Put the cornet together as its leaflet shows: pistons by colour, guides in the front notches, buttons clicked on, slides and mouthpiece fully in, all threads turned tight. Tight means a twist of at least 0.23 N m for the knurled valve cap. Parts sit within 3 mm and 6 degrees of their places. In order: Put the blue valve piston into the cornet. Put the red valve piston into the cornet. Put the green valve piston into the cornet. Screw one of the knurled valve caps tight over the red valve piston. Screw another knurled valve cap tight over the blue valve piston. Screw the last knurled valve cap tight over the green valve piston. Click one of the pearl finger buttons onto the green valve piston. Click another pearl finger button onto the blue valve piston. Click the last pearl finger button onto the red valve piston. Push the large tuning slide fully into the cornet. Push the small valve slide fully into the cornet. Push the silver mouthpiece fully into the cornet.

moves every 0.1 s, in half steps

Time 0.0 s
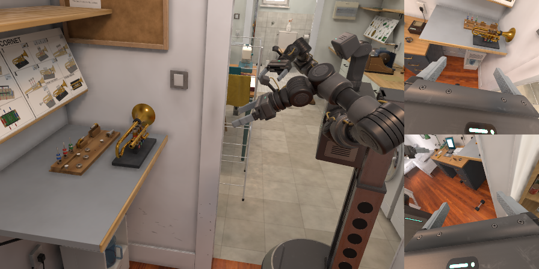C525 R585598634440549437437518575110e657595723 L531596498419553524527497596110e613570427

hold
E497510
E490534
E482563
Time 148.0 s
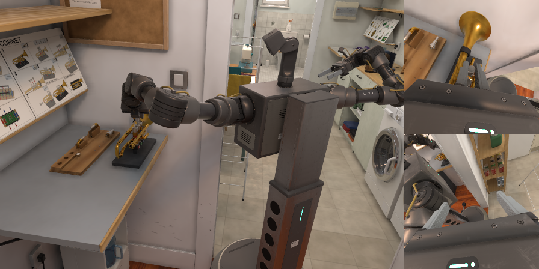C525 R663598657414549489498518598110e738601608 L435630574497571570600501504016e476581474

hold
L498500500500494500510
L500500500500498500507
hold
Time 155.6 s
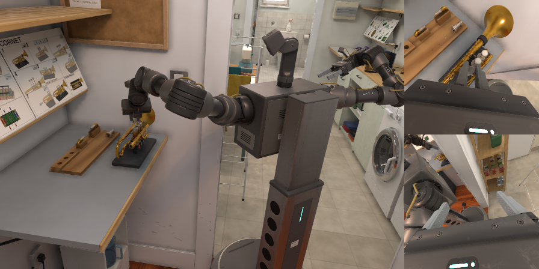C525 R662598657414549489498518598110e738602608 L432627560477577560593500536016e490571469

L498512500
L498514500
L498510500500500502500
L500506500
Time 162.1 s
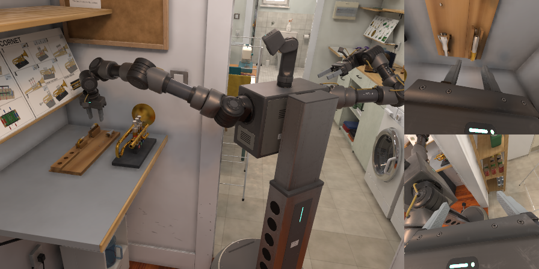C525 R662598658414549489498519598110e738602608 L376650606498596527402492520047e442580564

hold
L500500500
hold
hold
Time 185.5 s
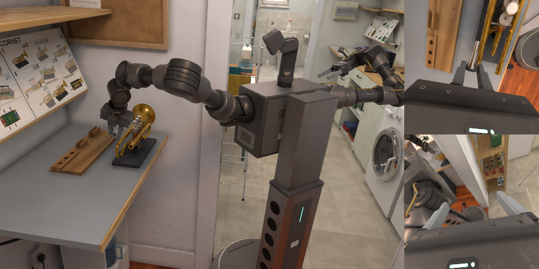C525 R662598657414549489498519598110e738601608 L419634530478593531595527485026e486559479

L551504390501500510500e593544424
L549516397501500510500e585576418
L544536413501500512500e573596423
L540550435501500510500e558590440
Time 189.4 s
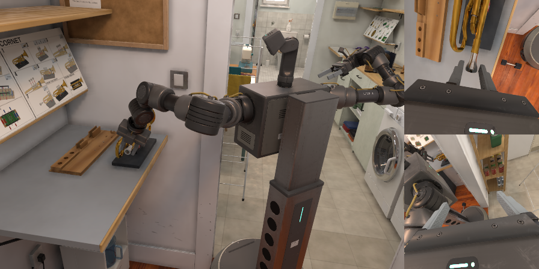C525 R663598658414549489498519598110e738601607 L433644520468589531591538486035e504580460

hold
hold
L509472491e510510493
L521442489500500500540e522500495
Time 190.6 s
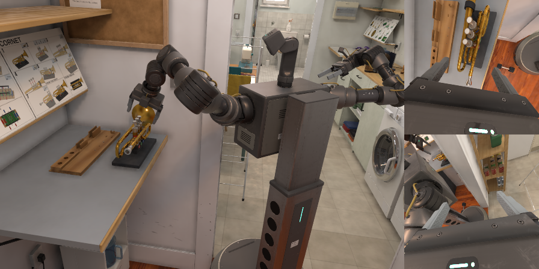C525 R663598658414549489498518598110e738601607 L443617545468590531592538486100e497565469

L508490538
L501498514
hold
hold
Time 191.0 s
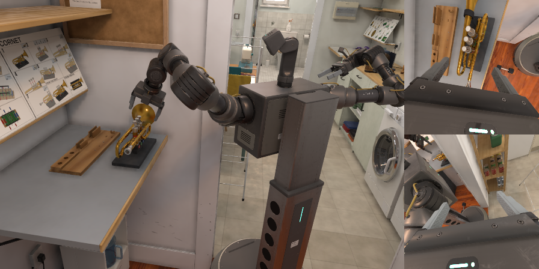C525 R662598657414549489498518598110e738601608 L444616548468589531592538486100e495563472

hold
hold
hold
hold
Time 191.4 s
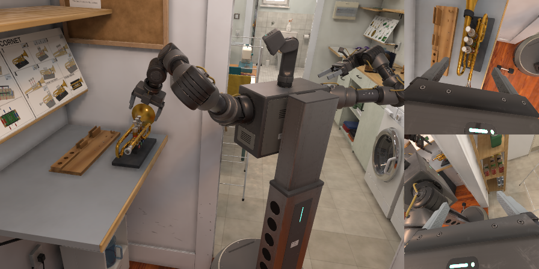C525 R662598658414549489498519598110e738601607 L444616548468589531592538486100e495563471

hold
hold
hold
hold
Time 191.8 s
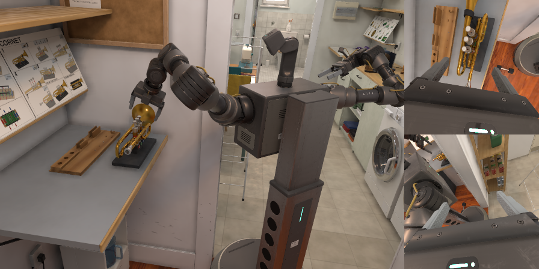C525 R662598657414549489498518598110e738601607 L444616548468589531592538486100e495563471

hold
hold
hold
hold
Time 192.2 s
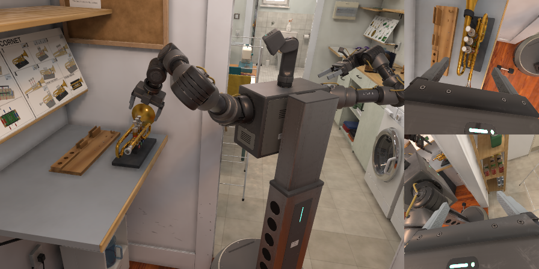C525 R662598657414549489498518598110e738601608 L444616548468589531592538486100e495563471

done
